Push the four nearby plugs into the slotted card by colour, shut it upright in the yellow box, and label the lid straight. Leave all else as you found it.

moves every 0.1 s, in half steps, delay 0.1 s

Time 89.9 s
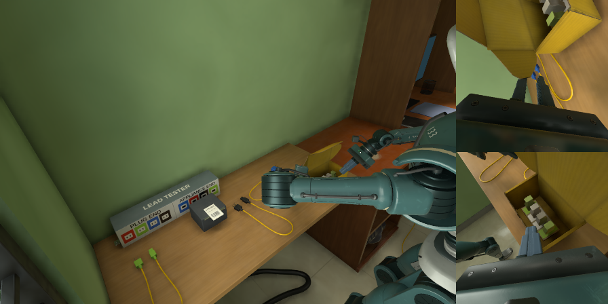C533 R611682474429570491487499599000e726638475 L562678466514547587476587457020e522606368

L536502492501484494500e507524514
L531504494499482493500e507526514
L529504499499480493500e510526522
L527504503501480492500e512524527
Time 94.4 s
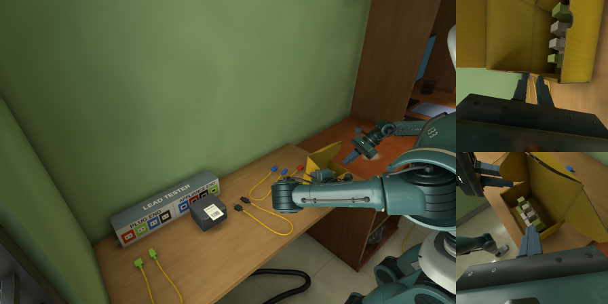C533 R617674483430571491482494598000e730635474 L578681467486539591506592462018e531624381

R536464577512466503540
R528466575512466503540
R516470573514466504540
R494476569514462504540
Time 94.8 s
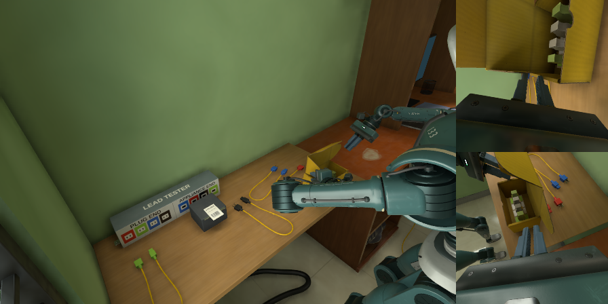C533 R625666499433571481459486590013e730629477 L578681467486539591506592462018e530624381

R474484565513460506535
R463492560513464506500
R457500553513468506500
R448520534509476504500
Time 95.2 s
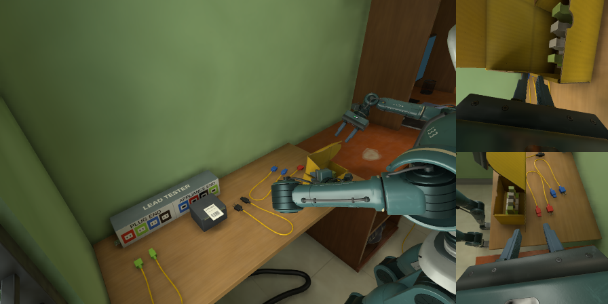C533 R622661512436571470439476575044e715631484 L578681467486539591507592461018e530624381

R446538514506488502500
R465538496502496501500
R488526482
R505516469500500500500
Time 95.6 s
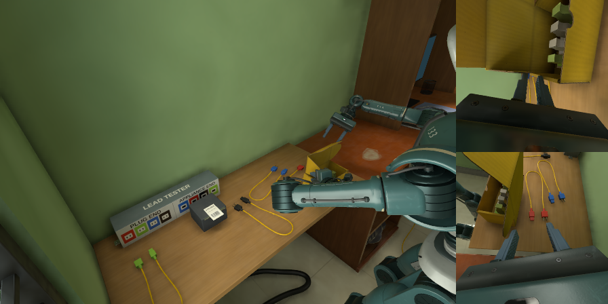C533 R611667516439571464429470563057e702633487 L578681467486539591507592462018e531624381

R511508464
R509504460
R502502460
R494500458
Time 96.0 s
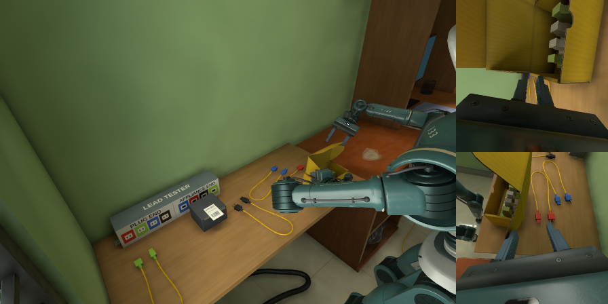C533 R613669510439571464429470563057e708635484 L578681467486539591506592462018e531624381

R488498458
R483498460
R479498467
R481498479
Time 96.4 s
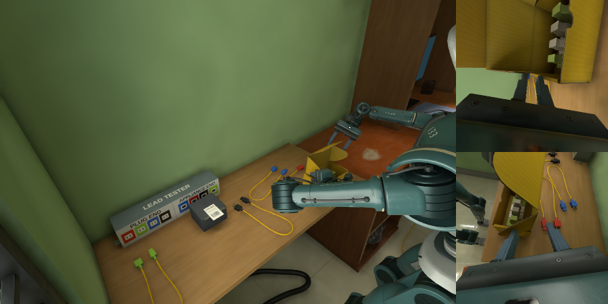C533 R612668500439571465429470563057e711636483 L578681467486539591506592462018e531624381

R483498488
R488500497
hold
hold
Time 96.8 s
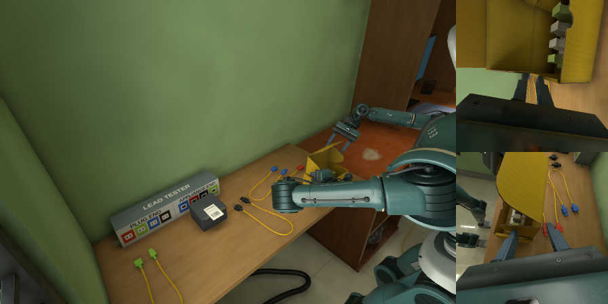C533 R608667496439571464429470563057e709637483 L578681467486539591506592462018e531624381

hold
hold
hold
R498504504
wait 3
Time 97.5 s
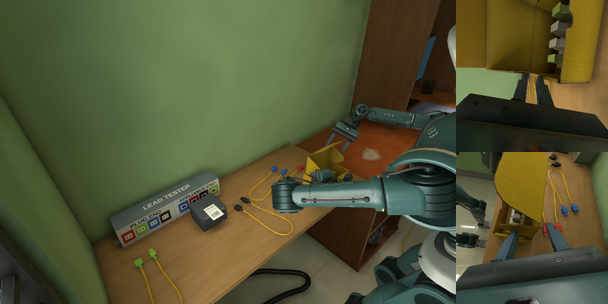C533 R608668496439571464429470563057e709637483 L578681467486539591506592462018e531624381

R501496494500496500492
R502492486502494501500
R505496485505496504500
R507506483510500507500
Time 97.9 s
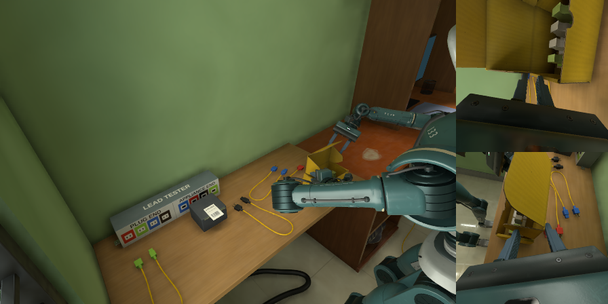C533 R608666494439571464427469561049e709636483 L578681467486539591506592462018e531624381

R507512483514500508500
R509514484517500512500
R509516484517498512500
R510520482516498509500
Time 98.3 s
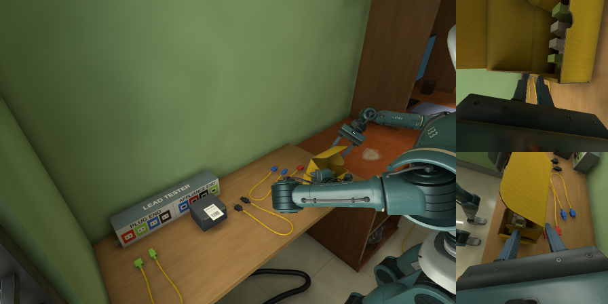C533 R610668491435570471430459558049e716637481 L578681467486539591506592462018e531624381

R509522484514500508500
R507520488512500507500
R506518492509500504500
R504516495507500503500
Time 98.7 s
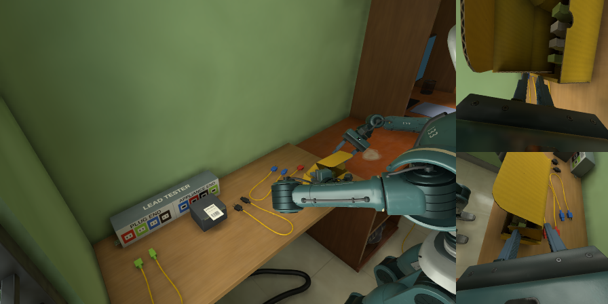C533 R612672487429568479433447552049e723637477 L578681467486539591506592462017e531624381

hold
R500506500 L499518502
hold
hold
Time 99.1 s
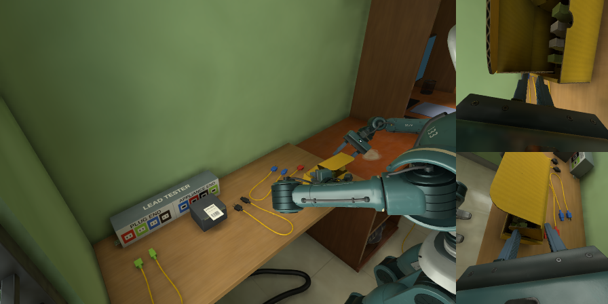C533 R613673487428567481434444551049e724638476 L578681467486539591506592462017e531624381

R499504502 L497518501496498494500
L496518500498492484500
L496520500500488476500
L494520499500488474500
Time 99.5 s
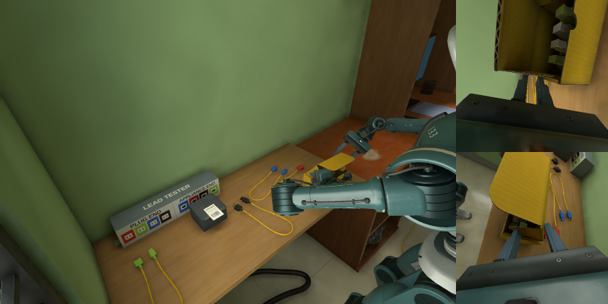C533 R613673487429567481434444551049e724638476 L578681467486539591515592463018e530625380

L496518500498492480500
L497516501496494489500
L497516501
hold
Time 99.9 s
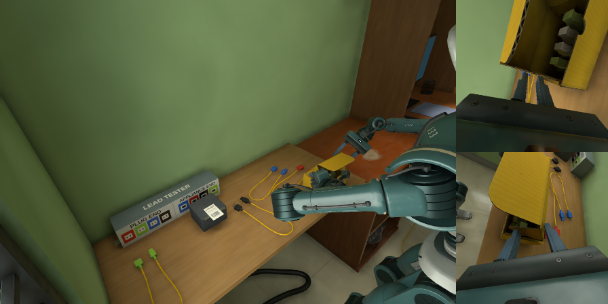C533 R613673487429567481434445551049e724638476 L577682467485539591527590466018e530627377

hold
R502508496496500498500
R505514489493500495500
R511510481490500493500 L499518502
R513502475488500493500
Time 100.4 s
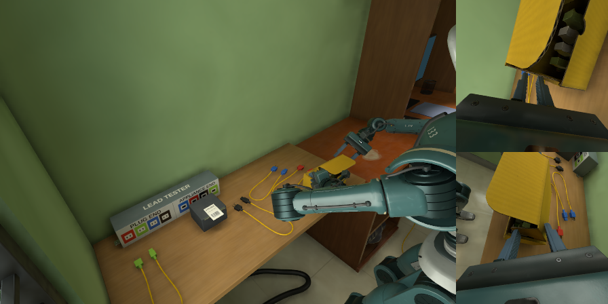C533 R614675485430568479433448552049e724638476 L577682467485539591527590466018e530628377

R510504482490500493500
R504510491492500494500
R501510498493500497500
R500502504493500497500
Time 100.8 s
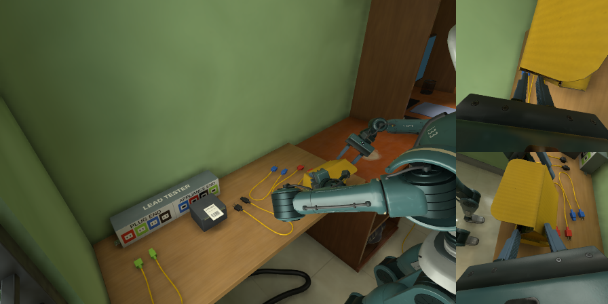C533 R615676481433570474431455556049e725637476 L577682467485539591527590466018e530628377

R501488518492500494500
R504472532491504492539
R506454531484510487500
R508442523479518482500
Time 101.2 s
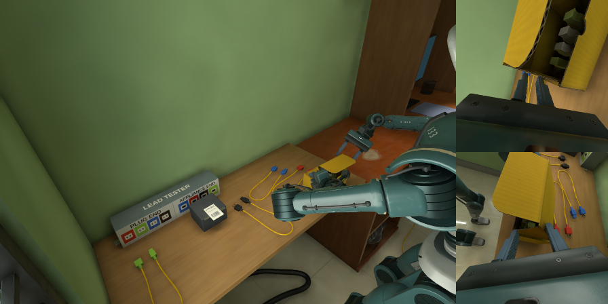C533 R616673485435570471430460559054e723636477 L577682467485539591528590466018e530628377

R502434510476524479500
R493434497475528476500
R473444482476528479500
R456458470477524483500
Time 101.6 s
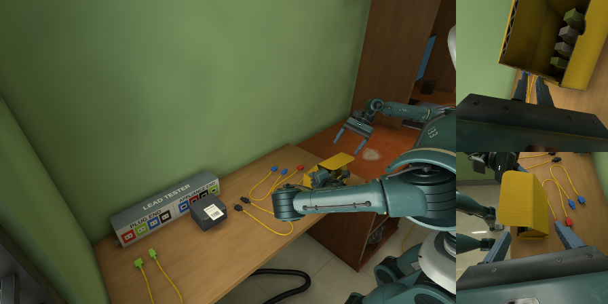C533 R616657486442575469438485577088e720631482 L577682467485539591527590466018e530628377

R439480460481518488500
R430500456486514492500
R440510463
R458512475498502499500
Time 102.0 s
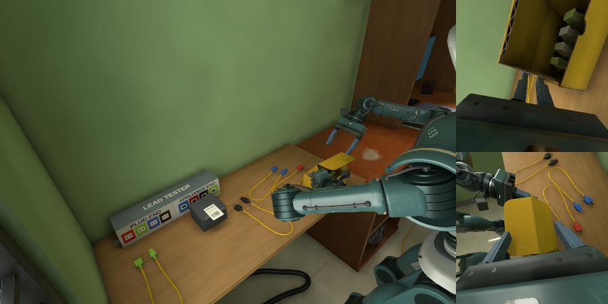C533 R605654478445576467447499585088e707632486 L577682467485539591528590466018e530628377

R478508490
hold
hold
R501502503
hold
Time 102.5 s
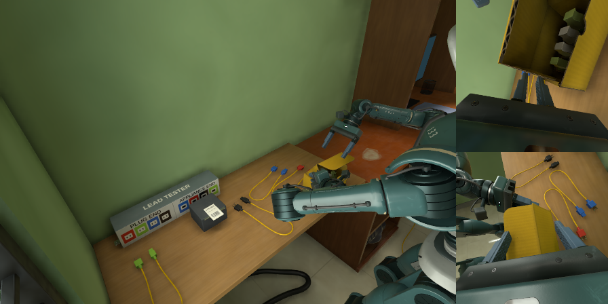C533 R599655475445576467448500585088e702634486 L577682467485539591528590466018e530628377

R504508500498502499500
R508516497498504499497
R508520492500504500500
R506522492
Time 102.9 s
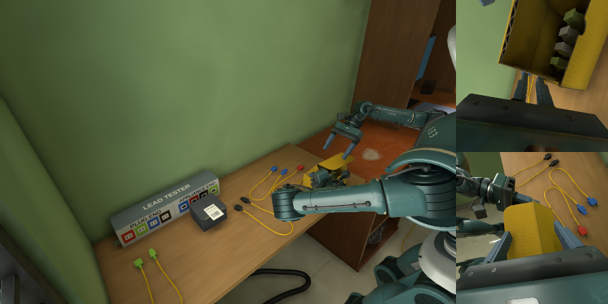C533 R601657474444576467450500586085e703635486 L577682467485539591528590466018e530628377

R502528496
R500536500
R498538506
R496538509500500500494
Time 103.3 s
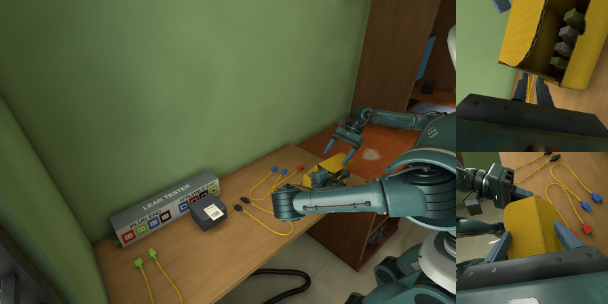C533 R601663473444576468450500587085e705637484 L577682467485539591528590466018e530628377

R495536511
R495532511501500498485
R493522510
R493510510500500500487
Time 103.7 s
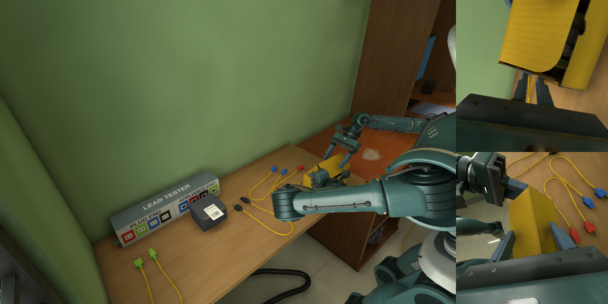C533 R600670475444577468450500587068e705639483 L577682467485539591528590466018e530628377

R493502510
R495502511500500500490
R494502513500500500491
R493502512
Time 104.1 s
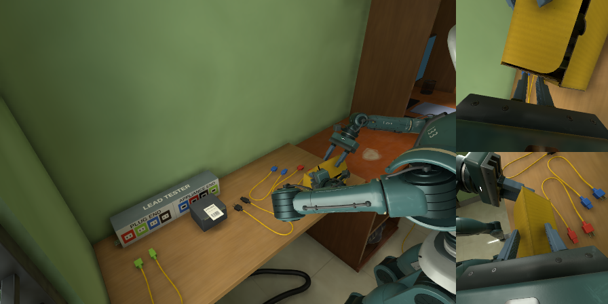C533 R599670477444576468450500587049e704639483 L577682467485539591528590466018e530628377

R493502510
hold
R498502504
R498502504500500500496
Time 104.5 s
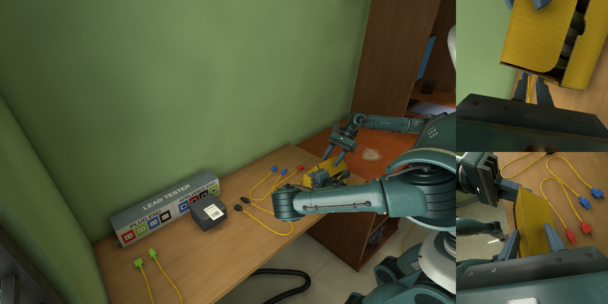C533 R598670478444576468450500587049e703639483 L577682467485539591528590466018e530628377

hold
R499502502
R500506500
R502510496
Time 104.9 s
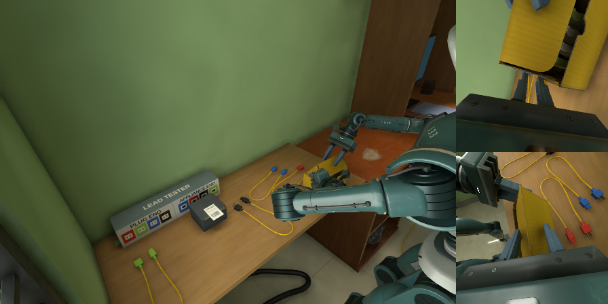C533 R598670478444576468450500586045e702639483 L577682467485539591528590466018e530628377

R504514495
R505514493
R505516493
R506516492
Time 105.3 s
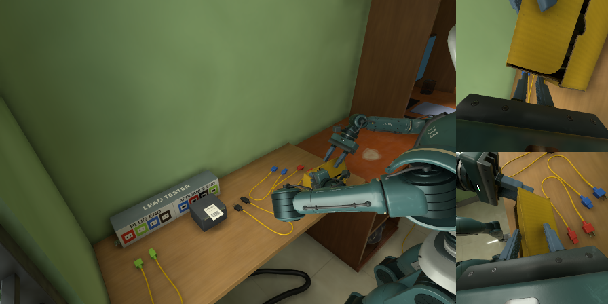C533 R599672477444576468450499587046e704640482 L577682467485539591528590466018e530628377

R506516492499500497497
R504516491499500497509
R503510493498500499500
R501506498
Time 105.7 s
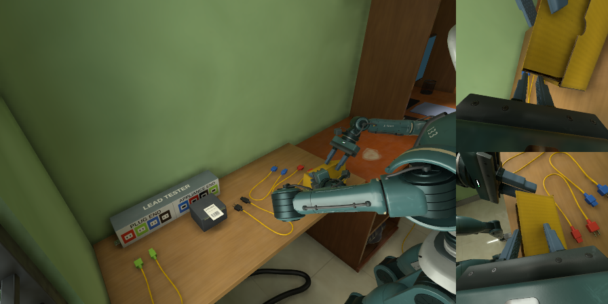C533 R600674475444577468450500587046e705641482 L577682467485539591528590466018e530628377

R500504500
hold
hold
hold
R502506501498500499510
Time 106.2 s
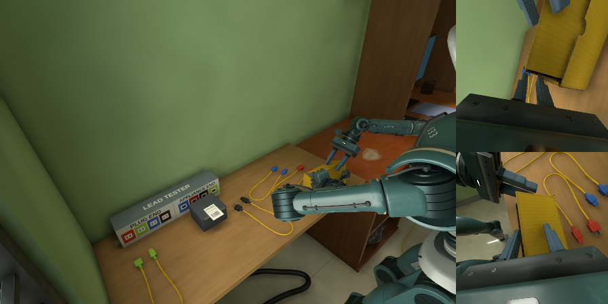C533 R600675475444576468450500587046e705641481 L577682467485539591528590466018e530628377

R504508500499498497500
R507510499499498497512
R506510496
R504510495
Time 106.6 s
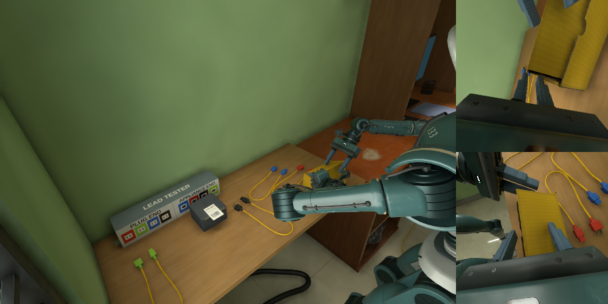C533 R601676474445577467449500586063e706641481 L577682467485539591528590466018e530628377

R503510493500500500503
R503512493
R502512494
R502512496
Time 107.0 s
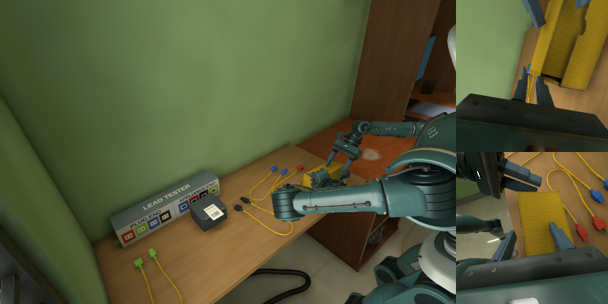C533 R602678473445577468450500586066e707642480 L577682467485539591528590466018e530628377

R501512498
R501514498
R500514500
R500514500
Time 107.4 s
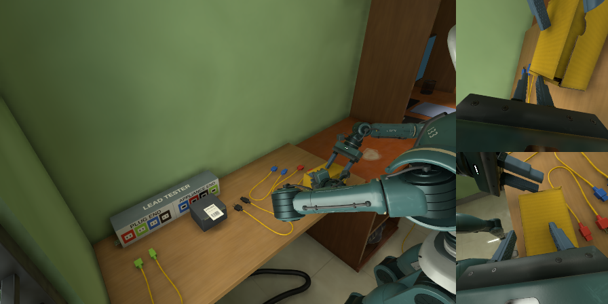C533 R603680472445577468450500586066e708642480 L577682467485539591528590466018e530628377

R499514502
R499512502
R499510502
R499512502
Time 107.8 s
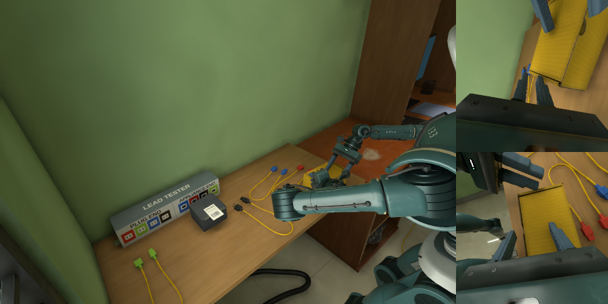C533 R603682472444577468449500586066e708643479 L577682467485539591528590466018e530628377

R499502502
hold
hold
hold
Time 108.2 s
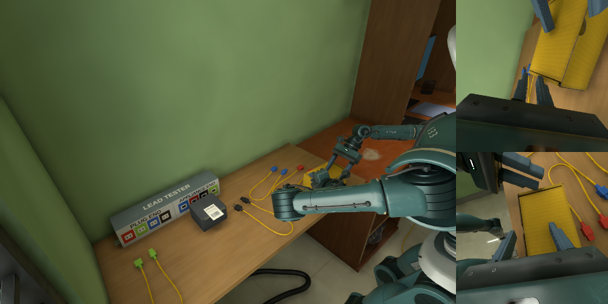C533 R603682472445577468449500586066e708643479 L577682467485539591528590466018e530628377

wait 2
L497502501498500499500
R499498502498500499460 L496486498500500500500
R504480515500500500460 L486476492
R510460533501500498460 L470468485497502501506
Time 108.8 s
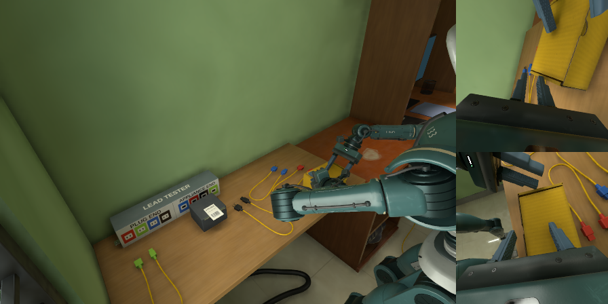C533 R603682472445577467449501586066e708643479 L577681467485539591528590466020e530627377

R522448560502500496460 L447464471497500503500
R530452583502500496460 L430462461497498503500e468448434
R528464577502500496461 L413472454498494504500e471452420
R520480554 L404488450502490505500e481468413
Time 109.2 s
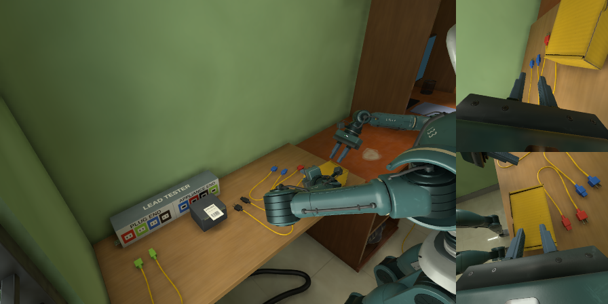C533 R608671486446578468449501586026e709637483 L564672460484541590527590464026e524618366

R510490528 L396500444501488507500e490478408
R503498508 L396504444501486507500e495480411
L393506445501486507500e503484418
L395508446499486506500e506482426
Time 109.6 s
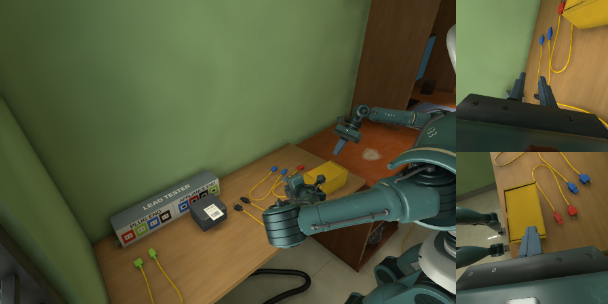C533 R610669492447579468449501586000e710635484 L541672447474539588525591468026e521612347

L396506444499486508500
L396504444499486508500
L394504443499486506500
L394502443501486507500
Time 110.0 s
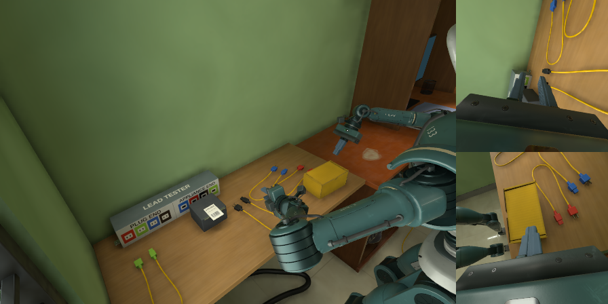C533 R610669492447579468449501586000e710635484 L521673437464538585523592469026e523609331

L396502444499486508500
L396504444499486508500
L396506444499486506500
L403510447499488506500
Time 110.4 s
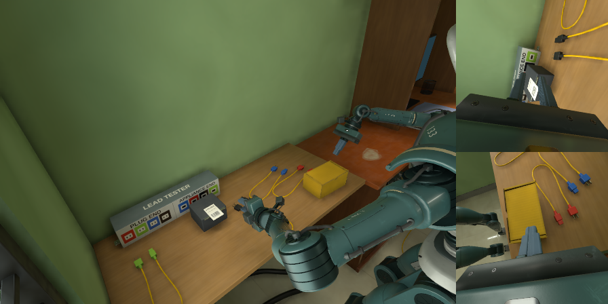C533 R610669491447579468449501586000e710635484 L495674422452535580521593471026e526607321

L422508458499490506500
L449508471498492504500
L473502486
hold
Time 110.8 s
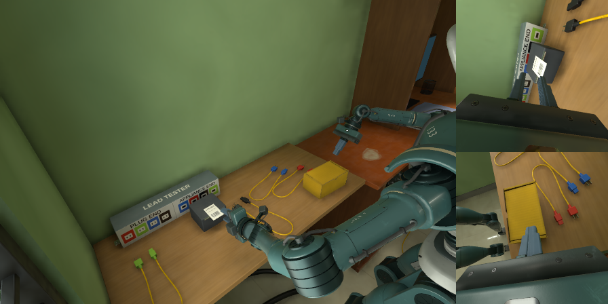C533 R610669491447579468449501586000e710635484 L481675414446534577520594472026e528607318

hold
L500502500
hold
hold
hold
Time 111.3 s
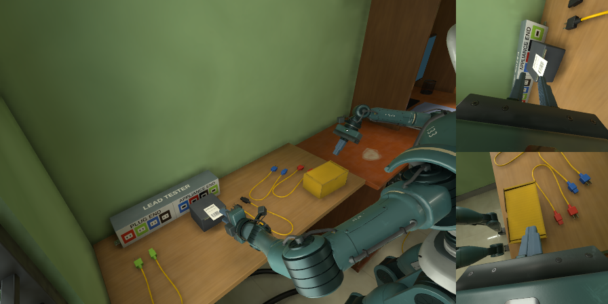C533 R610669491447579468449501586000e710635484 L480675414446534576520594472026e528607318

hold
L502500501
R501498498
hold
R500500500
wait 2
L494520508508498506500e488508528
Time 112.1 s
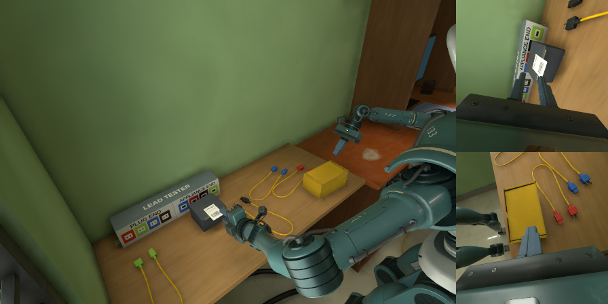C533 R610669491447579468449501586000e710635484 L481675414446534577520594472026e527607318

L488542519515498511500
L479554532520500515500
L478558536522498514500
L482538536517498512500
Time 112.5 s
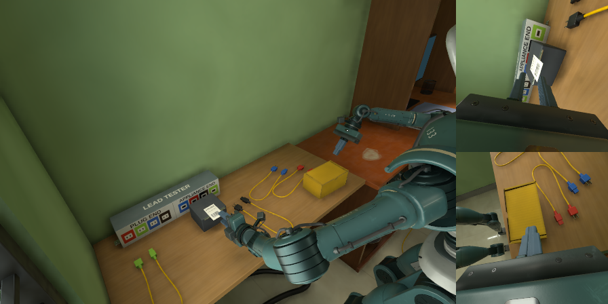C533 R610669491447579468449501586000e710635484 L479681417443526578515597479026e524612329

L484516528
L489502515502500501500
L496500505
hold
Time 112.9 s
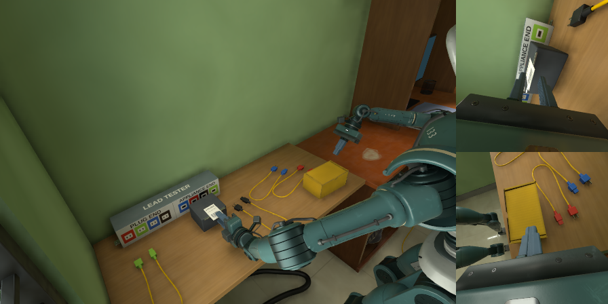C533 R610669491447579468449501586000e710635484 L475688424442514580508599489026e524620339

hold
L499500502
L496502505
L494502508
L494502508
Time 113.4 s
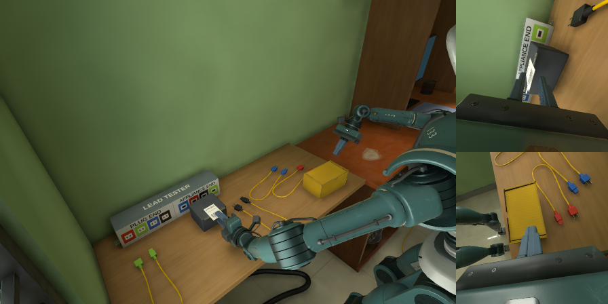C533 R610669491447579468449501586000e710635484 L474688424442514580508599489026e524620339

L492502508
L492500509
L495500507
L498500504
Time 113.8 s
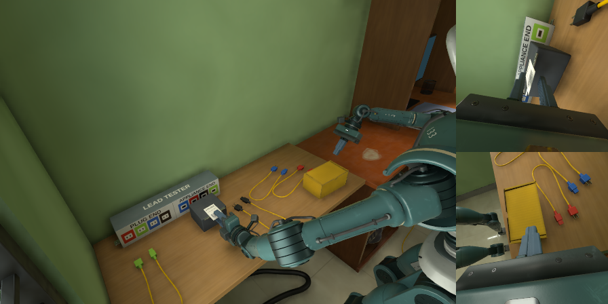C533 R610669491447579468449501586000e710635484 L472688426442514580508599489026e524621341

hold
L500500500500500500474
hold
hold
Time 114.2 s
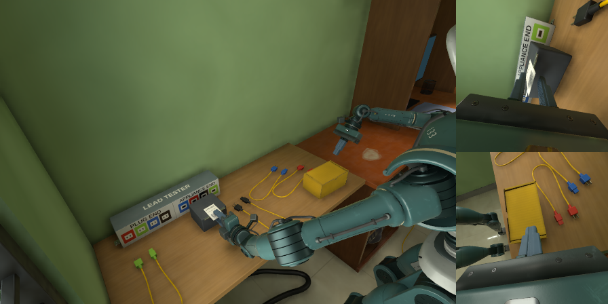C533 R610669491447579468449501586000e710635484 L472688427442514580508599489020e524621341

hold
hold
hold
hold
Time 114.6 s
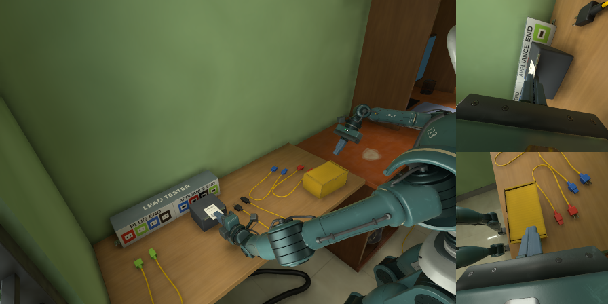C533 R610669491447579468449501586000e710635484 L472687427442513580507599489000e524621341

hold
hold
hold
L508490491
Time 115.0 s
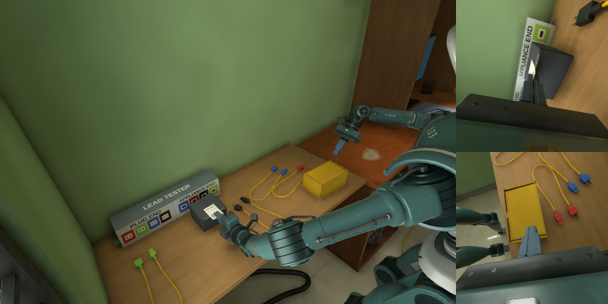C533 R610669491447579468449501586000e710635484 L472687427442513580507599489000e524621341

L518474484
L537456481
L551446494498502499500
L569452512496502498500
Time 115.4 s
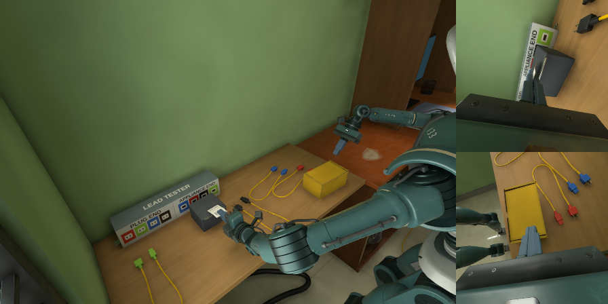C533 R610669491447579468449501586000e710635484 L478681424442514580508599489000e524617335

L586460528497502497500
L596468540497504497500
L601476544494504498500e495496517
L606484546494502498500e492504534
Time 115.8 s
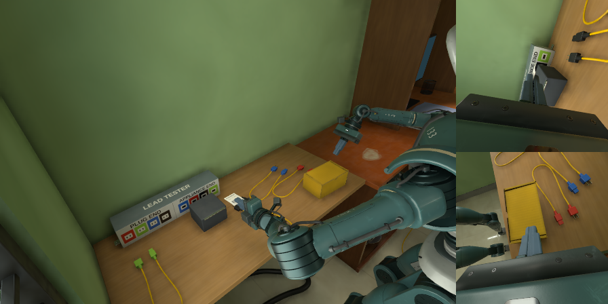C533 R610669491447579468449501586000e710635484 L494673429443517581510598486000e524613330

L605490545495502496500e492512543
L605494544495504496500e493514551
L605496544494504498500
L605498545494502498500
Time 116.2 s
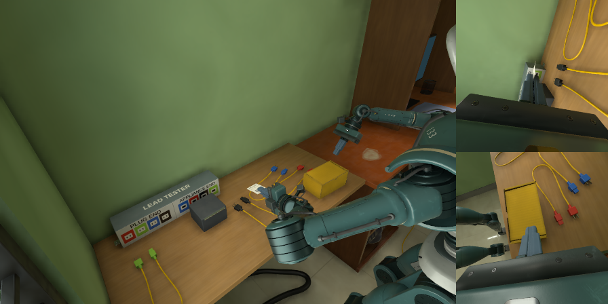C533 R610669491447579468449501586000e710635484 L517670439446522581513597482000e522615339

L605500545495502496500
L607500544495502496500e510532587
L605502544495502496500e517532592
L605504545495504496500e527536594
